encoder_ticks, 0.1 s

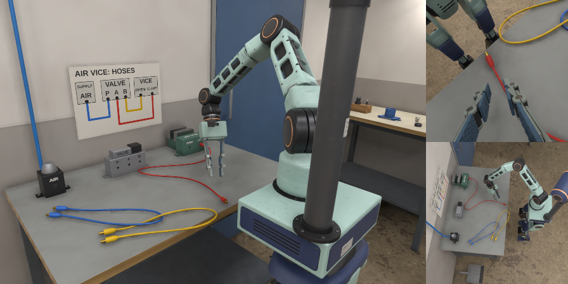R joints 41 49 35 98 -18 67 30, 420 -73 82, -39 23 -89, 49 87 1, 28. Torso joints 425. Base. Camera -303 623 540, 69 -65 -32, -68 -73 1
2515,2601,2452,3162,1844,2815,2393,28,425,0,0,2048

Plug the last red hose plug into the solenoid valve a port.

2495,2602,2454,3200,1810,2796,2362,28,425,0,0,2048
